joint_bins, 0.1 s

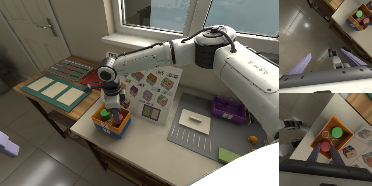R joints 94 19 -110 83 96 -72 -8, 498 -80 97, 0 0 -100, 94 -33 0, 43. L joints -29 130 41 121 -57 77 -129, 362 251 295, 0 0 -100, 0 -100 0, 128. Torso joints 388. Base. Head -24 44. Camera 145 -33 581, 66 -29 -70, -41 -91 0

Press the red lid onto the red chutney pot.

127 128 128 128 127 129 128 66 128 128 128 128 128 128 128 255 128 128 128 128 128 128
